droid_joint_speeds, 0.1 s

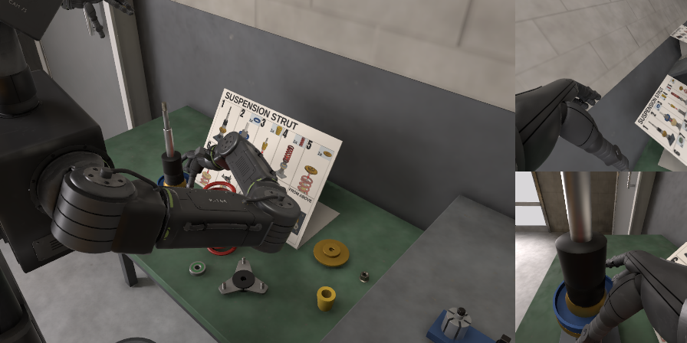R joints 62 14 -85 84 110 -51 -12, 376 138 139, -61 21 -77, 26 96 5, 75, tips 9 -20 99, 19 97 101, 6 38 53, -8 36 47, -18 35 43. L joints 127 107 -95 101 133 -65 -34, 401 451 461, 41 -43 -81, -71 41 -57, 81, tips 13 10 103, 18 -89 104, 3 -90 105, -11 -90 102, -24 -88 86. Torso joints 679. Base. Camera -37 -694 835, 51 63 -59, 78 -63 0

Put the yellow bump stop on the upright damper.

[0.08, -0.03, 0.10, -0.15, 0.10, -0.16, -0.07, 0.07, 0.000, 0.000, 0.000, 0.000, 0.000, 0.000, 0.000, 0.000, 0.000, 0.000, 0.000, 0.000, 0.000, 0.000, 0.000, 0.00, 0.00, 0.00, 0.00, 0.00, 0.00, 0.00, 0.00, 0.000, 0.000, 0.000, 0.000, 0.000, 0.000, 0.000, 0.000, 0.000, 0.000, 0.000, 0.000, 0.000, 0.000, 0.000, 0.000, 0.000, 0.000, 0.00]
